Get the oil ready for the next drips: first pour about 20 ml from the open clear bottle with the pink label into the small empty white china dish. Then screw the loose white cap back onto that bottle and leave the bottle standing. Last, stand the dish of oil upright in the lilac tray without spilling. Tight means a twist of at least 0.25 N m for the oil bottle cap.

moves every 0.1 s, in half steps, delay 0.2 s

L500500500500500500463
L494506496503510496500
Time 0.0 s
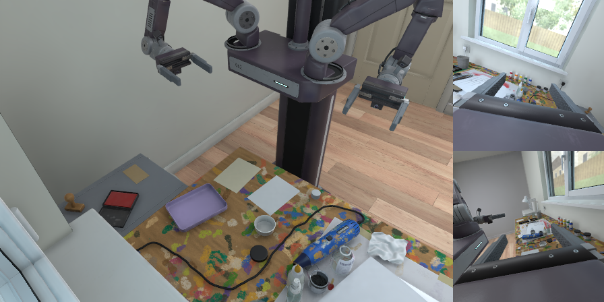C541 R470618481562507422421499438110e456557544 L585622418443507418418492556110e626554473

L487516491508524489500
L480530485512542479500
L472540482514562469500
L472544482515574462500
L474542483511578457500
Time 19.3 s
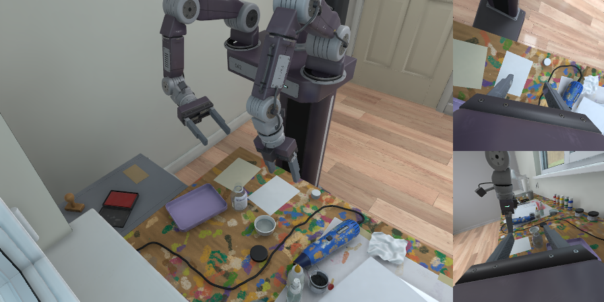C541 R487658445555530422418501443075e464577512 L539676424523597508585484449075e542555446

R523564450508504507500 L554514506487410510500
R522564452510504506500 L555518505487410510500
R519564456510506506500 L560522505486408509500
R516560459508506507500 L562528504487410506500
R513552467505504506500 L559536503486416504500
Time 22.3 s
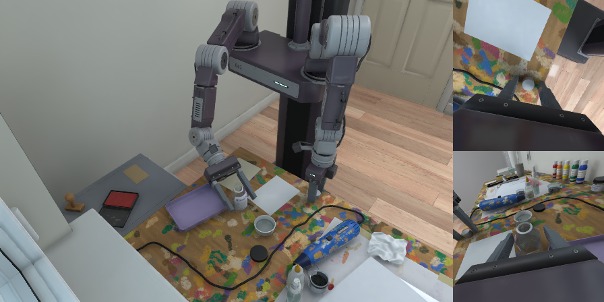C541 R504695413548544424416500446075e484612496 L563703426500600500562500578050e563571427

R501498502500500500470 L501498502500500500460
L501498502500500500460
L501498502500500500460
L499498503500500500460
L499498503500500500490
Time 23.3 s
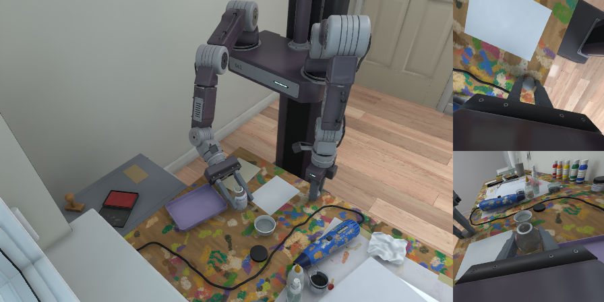C541 R504696413548544424416500446050e484612496 L563703425500600500562500578027e563571427

L492488502
L478468501499496498500
L460452499499486498500
L441448497498474501500
L431446495501466502500
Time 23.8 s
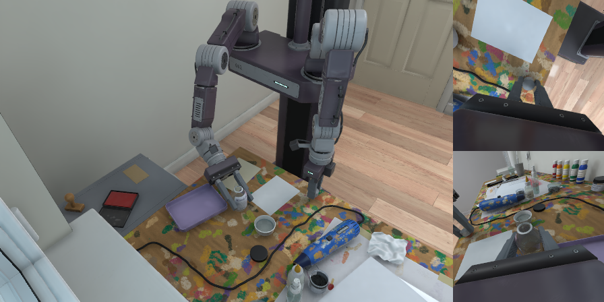C541 R504696413548544424416500446050e484612496 L559697425501600500559500581027e559566431

L415440489500454500500
L397432484502440499500
L383434486500430500500
L376438490499426503500
L375446488499426503500
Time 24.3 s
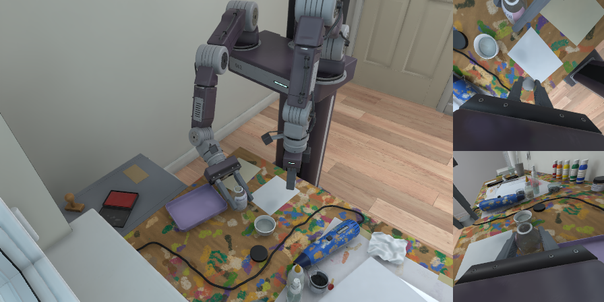C541 R504696413548544424416500446050e484612496 L535682422501600500517500599027e546555444

L374454486501430502500
L387470489501442502500
L405486491501458502500
L434506496499474503500
L463520497499484503500
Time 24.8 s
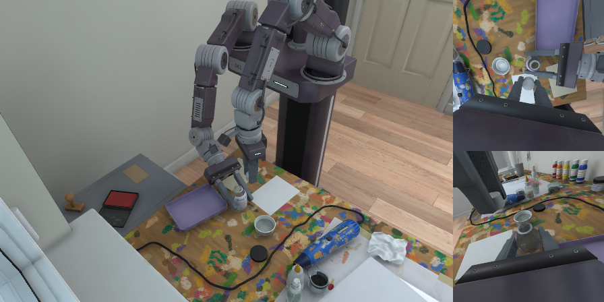C541 R504696413548544424416500446050e484611496 L505672419501600500462500593027e534557450

L486520498
L496508500
hold
hold
hold
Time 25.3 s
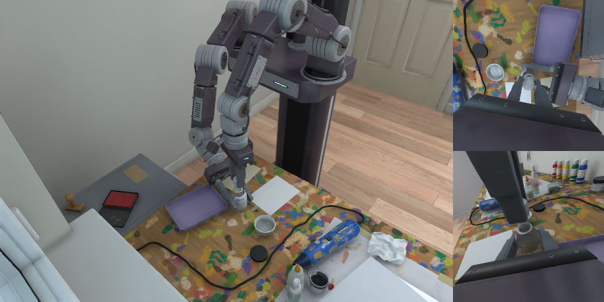C541 R504696413548544424416500446050e484611496 L500675418500600500456500590027e531561450

L502500504
L502504504
L502508504
L502510504
L502510504
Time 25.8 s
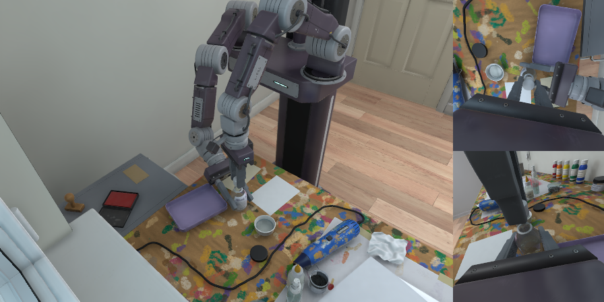C541 R504696413548544424416500446050e484611496 L500677419500600500456500590027e531562449

L501510502
L499510503
L499510503
L501510502
L501510502
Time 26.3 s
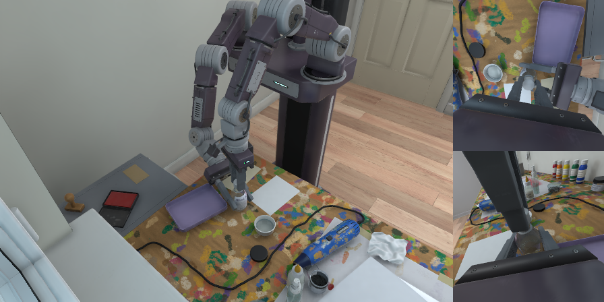C541 R504696413548544424416500446050e484611496 L500680419500600500456500590027e530564449

L501510502
L501508502
L501498502
hold
hold
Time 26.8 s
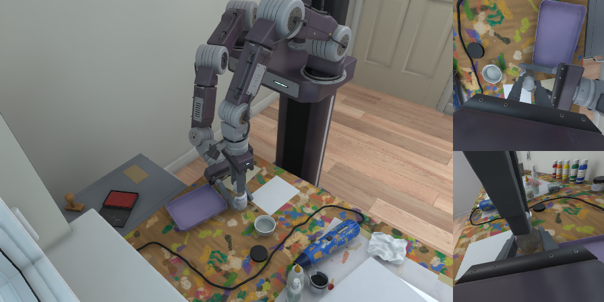C541 R504696413548544424416500446050e484612496 L500681419500600500456500590027e530565448

hold
hold
hold
L502498504500514500500
L502498504500540500500
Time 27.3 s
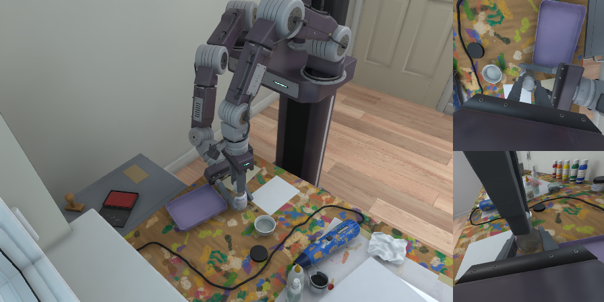C541 R504696413548544424416500446050e484611496 L500681419500600500456500590027e530565448

L501498502500568500500
L501500502499592498500
L501498502499606498500
L501498502500612500500
L501498502500614500500
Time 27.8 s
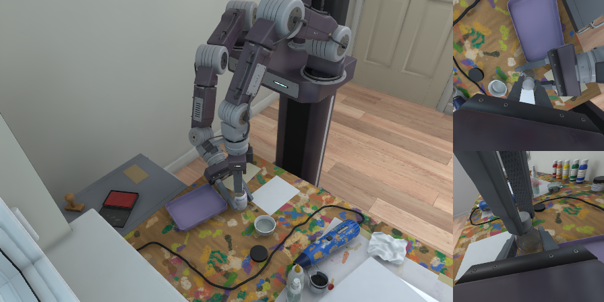C541 R504696413548544424416500446050e484612496 L500681419500600500520500598027e530565448

L502498504500612500500
L502498504500612500500
L501498502499612498500
L501500502499612498500
L501500502500612500500
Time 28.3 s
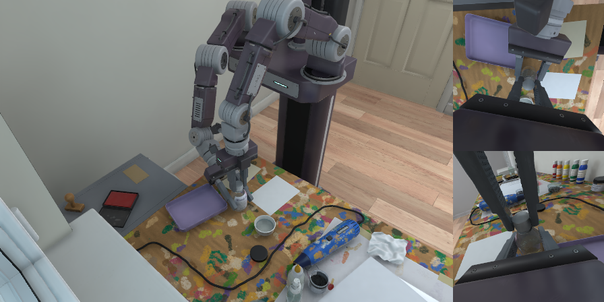C541 R504696413548544424416500446050e484611496 L500681419500600500594500534027e530565448

L501502502500614500500
L501502502500614500500
L501502502499612498500
L501502502499612498500
L501502502500612500500
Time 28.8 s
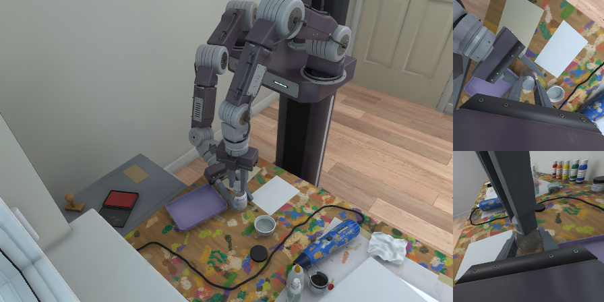C541 R504696413548544424416500446050e484612496 L500681419500600500578500437027e530565448

L501502502500612500500
L501502502500612500500
L501504502500614500500
L501504502500606500500
L501504502500594500500
